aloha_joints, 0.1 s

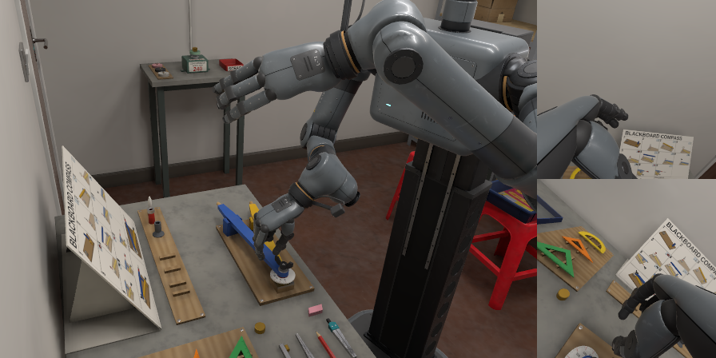R joints 4 20 -49 112 -25 -86 68, 476 -92 122, 9 -9 -99, 95 -29 11, 12, tips 17 27 123, 25 66 125, 6 43 70, -13 42 61. L joints 63 46 -24 86 -97 67 -129, 612 1 558, -10 -77 -64, -99 12 2, 96, tips 17 13 122, 29 -106 124, 6 -107 125, -18 -107 121. Torso joints 753. Camera 1057 527 791, -59 -64 -49, -76 65 6
[1.092, 0.796, -0.413, 1.502, -1.690, 1.174, -2.245, 1.00, 0.017, 0.013, 0.122, 0.029, -0.106, 0.124, 0.006, -0.107, 0.125, -0.018, -0.107, 0.121, 0.078, 0.355, -0.860, 1.956, -0.442, -1.505, 1.189, 0.12, 0.017, 0.027, 0.123, 0.025, 0.066, 0.125, 0.006, 0.043, 0.070, -0.013, 0.042, 0.061, 0.753]

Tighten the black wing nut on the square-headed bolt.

[1.092, 0.797, -0.413, 1.504, -1.689, 1.175, -2.244, 1.00, 0.017, 0.013, 0.122, 0.029, -0.106, 0.124, 0.006, -0.107, 0.125, -0.018, -0.107, 0.121, 0.100, 0.526, -0.872, 2.014, -0.347, -1.315, 1.033, 0.13, 0.017, 0.026, 0.124, 0.025, 0.067, 0.125, 0.006, 0.043, 0.074, -0.013, 0.041, 0.066, 0.753]
